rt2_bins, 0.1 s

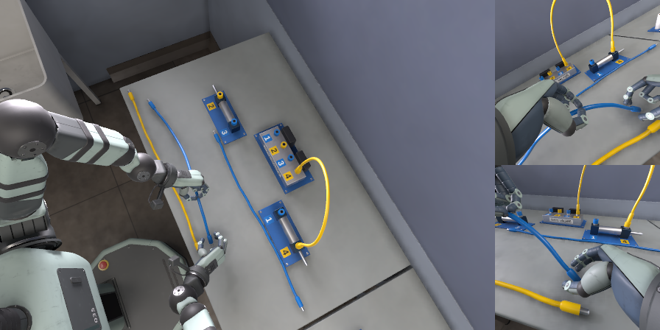R 423 30 31, 9 72 -69, 99 -13 0, 29, tips 12 19 104, 20 60 105, 5 60 105, -8 33 55. L 442 138 116, 0 -44 -90, -100 0 0, 0, tips 14 -30 92, 16 -44 92, 5 -38 52, -8 -36 47. Base. Camera 447 -77 1009, 17 26 -95, 91 -42 5

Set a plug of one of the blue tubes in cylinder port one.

0 128 128 128 128 128 128 192 128 129 128 128 126 128 128 127 128 128 128 128 128 128 128 128 128 128 255 128 128 128 128 128 128 128 128 128 128 128 128 128 128 128
